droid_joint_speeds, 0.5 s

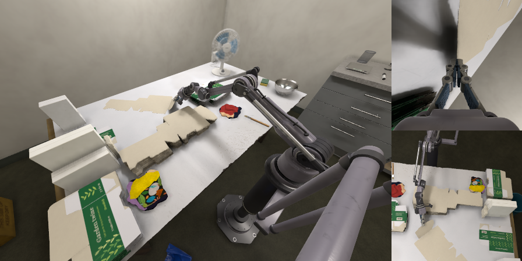R joints 5 73 123 21 47 42, 806 -11 815, 71 20 -68, 53 49 69, 0. Camera 60 428 1386, 52 -44 -73, -65 -76 0

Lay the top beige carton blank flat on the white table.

[0.03, -0.13, 0.04, 0.02, 0.01, -0.03, 0.88]
